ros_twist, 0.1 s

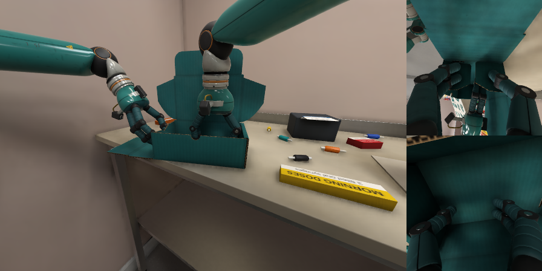R 530 138 21, 12 3 -99, -7 100 2, 65, tips 0 -42 145, 12 40 147, -12 40 146. L 485 286 43, 11 -60 -79, 98 18 0, 50, tips 0 35 145, 12 -33 147, -12 -32 146. Base. Head 22 19. Camera 190 35 162, 88 35 -32, 37 -93 0

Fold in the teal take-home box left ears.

right_twist: {linear: {x: 0.000, y: 0.000, z: 0.000}, angular: {x: 0.00, y: 0.00, z: 0.00}}
right_gripper: {position: 0.069}
right_thumb: {thumb_x: 0.000, thumb_y: 0.000, thumb_z: 0.000}
right_index: {index_x: 0.000, index_y: 0.000, index_z: 0.000}
right_middle: {middle_x: 0.000, middle_y: 0.000, middle_z: 0.000}
left_twist: {linear: {x: 0.018, y: -0.079, z: -0.003}, angular: {x: 0.00, y: 0.00, z: 0.00}}
left_gripper: {position: 0.056}
left_thumb: {thumb_x: 0.000, thumb_y: 0.000, thumb_z: 0.000}
left_index: {index_x: 0.000, index_y: 0.000, index_z: 0.000}
left_middle: {middle_x: 0.000, middle_y: 0.000, middle_z: 0.000}
cmd_vel: {linear: {x: 0.000, y: 0.000}, angular: {z: 0.00}}
head: {pan: 0.00, tilt: 0.00}
